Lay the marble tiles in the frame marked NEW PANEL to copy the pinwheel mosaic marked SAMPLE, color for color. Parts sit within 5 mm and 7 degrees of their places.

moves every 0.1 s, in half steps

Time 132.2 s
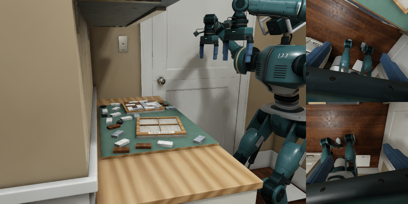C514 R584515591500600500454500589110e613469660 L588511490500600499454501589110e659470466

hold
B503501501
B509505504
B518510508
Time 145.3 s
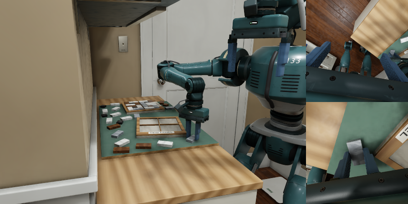C514 R542586465500600500423500564028e518526536 L564511391500600499435501576110e638470384

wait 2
R500494500
R500484500
R498472500e500482498
R498462500e498476504
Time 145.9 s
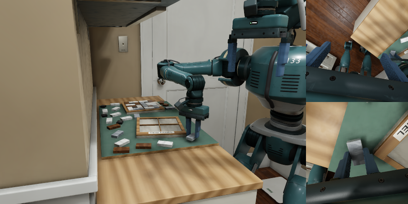C514 R542583465499600500423500564028e518524536 L564511391500600499435501576110e638470384

R486462505500508500500
R463468511500518500500
R433478521500532500500
R404490531500548500500
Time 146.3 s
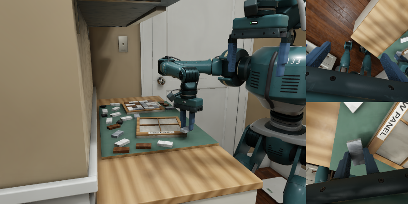C514 R534576468500600500433500574028e519521541 L564511391500600499435501576110e638471384

R384498536502558500500
R376502539502562500500
R380502538500560502500
R390504536500554502500
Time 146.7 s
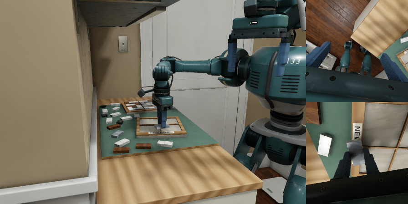C514 R508576476501600500472500596028e522522549 L564511391500600499435501576110e638471384

R414506528500544502500e500494504
R445506518502528502500
R472504508502514502500
R492504503500504502500
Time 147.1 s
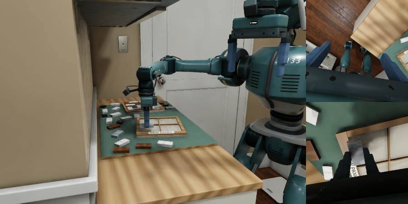C514 R495577480501600501495499600028e522521549 L564511391500600499435501576110e638470384

R498504500
hold
hold
hold
R502500500
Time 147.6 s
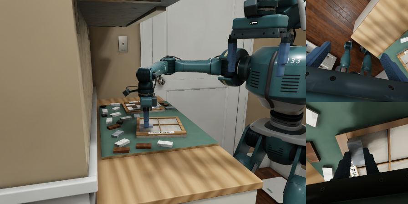C514 R494577480500600500495499600028e522521549 L564511391500600499435501576110e638470384

R504504502498498500500
R504510504
R504510504
R502510502
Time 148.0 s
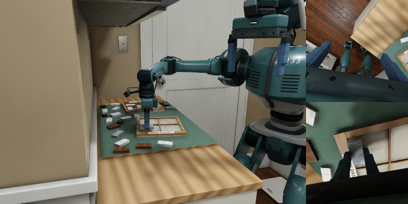C514 R495579481500600500494500600028e522522551 L564511391500600499435501576110e638470384

R500510500
R500512500
R500512500
R498510498
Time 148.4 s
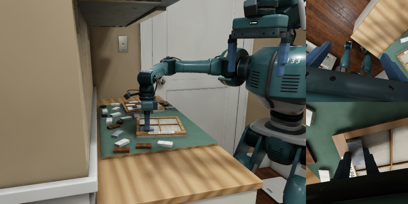C514 R495581481500600500494500600028e522522551 L564511391500600499435501576110e638470384

R496506496
R498506496
hold
hold
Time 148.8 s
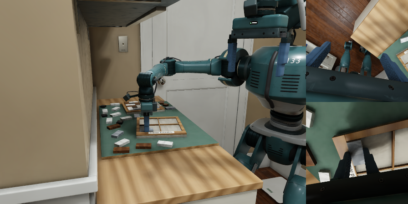C514 R494583480500600500494500600028e522523550 L564511391500600499435501576110e638470384

R500500498498500500517
hold
hold
hold
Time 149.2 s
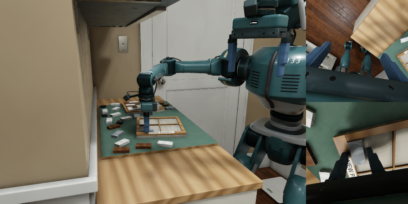C514 R494583480500600499494501600045e522523550 L564511391500600499435501576110e638470384

hold
R500496502
R500488502
R502480498
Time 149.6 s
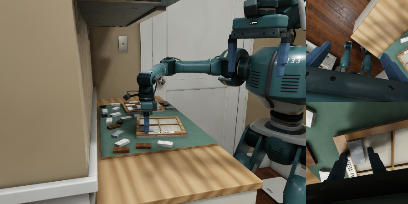C514 R494582480500600499494501600045e522523550 L564511391500600499435501576110e638470384

R503474492502502500500
R516474475502508500500
R533478452500516500500
R551492426500526500500
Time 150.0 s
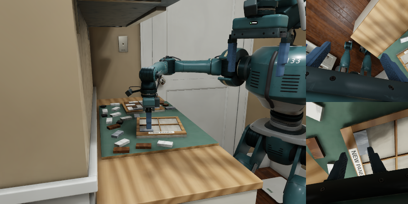C514 R498576475500600500501500600045e521521546 L564511391500600499435501576110e638470384

R566506407500534500500
R564516411500532500500
R553522426500526500500e489506435
R533520452500516500500e493502454
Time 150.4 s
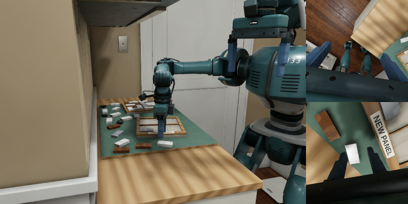C514 R512579456500600500523500597045e517523531 L564511391500600499435501576110e639470384

R514516477500508500500 Le500504500
R506510494
hold
hold
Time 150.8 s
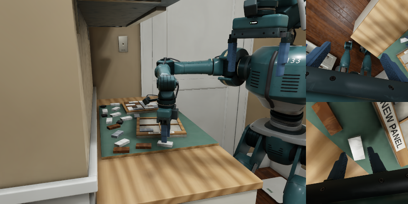C514 R514582453500600500527500596045e517522527 L564511391500600499435501576110e638470384

hold
R498504500498500498500
R496510502496500496500
R496516502496500496500
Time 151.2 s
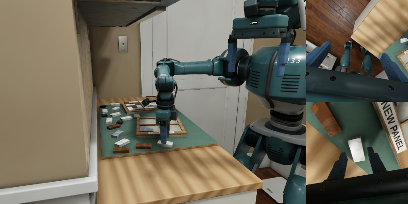C514 R513583454501600499527501596045e517523528 L564511391500600499435501576110e638470384

R500518500
R502514500
R500508500
hold
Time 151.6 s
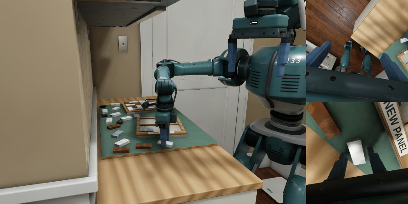C514 R513586453502600498527501596045e517524529 L564511391500600499435501576110e638470384

hold
hold
R500500500500500500477
hold
hold
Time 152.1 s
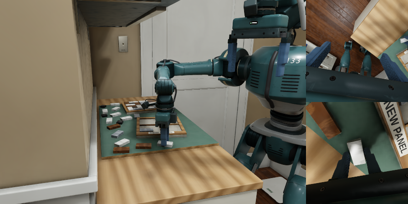C514 R513586453502600498527501596029e517524529 L564511391500600499435501576110e638470384

hold
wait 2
R500496500500500500494
R500488500
R500476500
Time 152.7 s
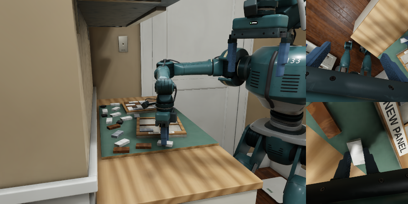C514 R513585453502600498527501596028e517524529 L564511391500600499435501576110e638470384

R500468502500502500500
R505466518500512500500
R511470543502526500500
R518480579502548500500
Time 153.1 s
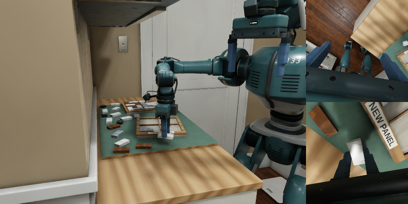C514 R514578458501600498536501593028e518521534 L564511391500600499435501576110e638470384

R526490614502572500500
R532496638502586498500
R536500648502592498500
R536502646504592498500
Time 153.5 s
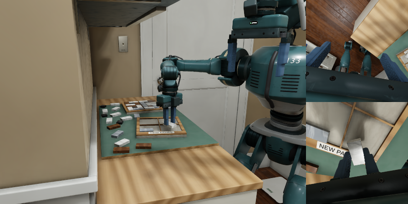C514 R521577486501600498583501555028e528521562 L564511391500600499435501576110e638470384

R533502634504586500500
R525504604502566500500
R517506565502542500500
R508506533502522500500
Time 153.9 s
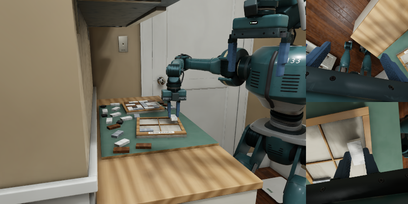C514 R526577509500600499600500508028e545520582 L564511391500600499435501576110e638470384

R501504512
R500502502
hold
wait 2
R500502500
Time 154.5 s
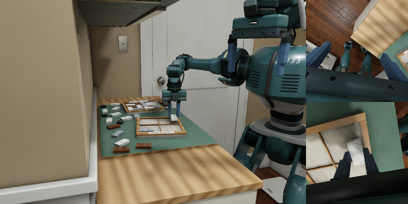C514 R526578510500600499600500505028e546520583 L564511391500600499435501576110e638470384

R502506500496500500500
R504510498
R504510500498500500500
R502512500
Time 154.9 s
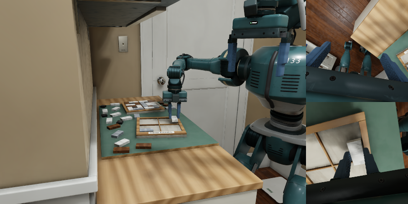C514 R527580510500600497600500505028e547520584 L564511391500600499435501576110e638470384

R500512502
R500510500
R504508496
R504506496
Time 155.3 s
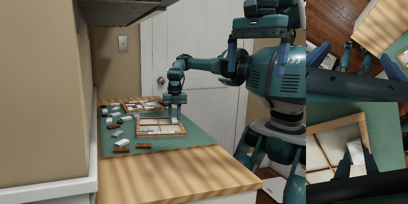C514 R527582510500600497600500505028e546520583 L564511391500600499435501576110e638470384

R502506498
hold
R500502498
hold
hold
R500500500
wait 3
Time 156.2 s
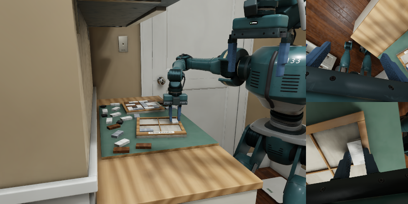C514 R528583510500600497600500505028e546520583 L564511391500600499435501576110e638470384

R500500500500500500535
hold
hold
hold
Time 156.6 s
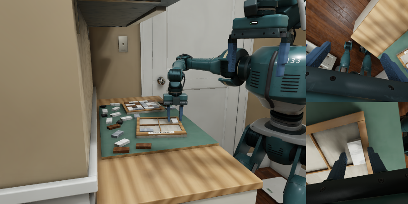C514 R527583510500600497600500505050e546520583 L564511391500600499435501576110e638470384

hold
hold
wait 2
R500498500
R500492498
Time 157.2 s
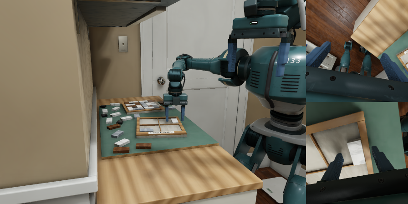C514 R528583510500600497600500505063e546520583 L564511391500600499435501576110e638470384

R500484498
R496476498
R484472497500496500500
R456476495500490500500
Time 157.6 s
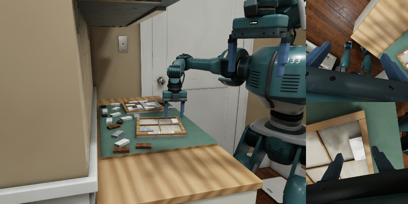C514 R526578509500600497600500506063e546520583 L564511391500600499435501576110e638470384

R427484491500482500500
R401492487502476502500
R383498484502472502500
R375502485502470500500
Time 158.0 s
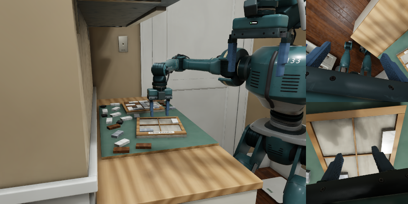C514 R506576507500600498597500523063e538521575 L564511391500600499435501576110e638470384

R371502485502470500500
R373502485500470502500
R375504485500470502500e451498427
R375510485502470502500
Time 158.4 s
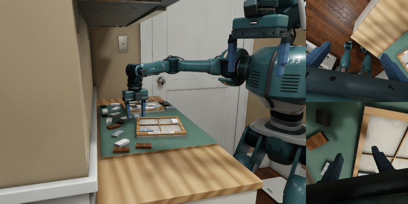C514 R478576503501600498589500545063e527522560 L564511391500600499435501576110e638470384

R381514486502472504500
R401522489502476502500
R425522493500482502500
R460520497500490504500
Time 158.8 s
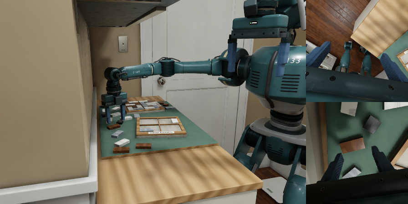C514 R457580500502600499580500560063e519523541 L564511391500600499435501576110e639470384

R484514499
hold
R498502500
hold
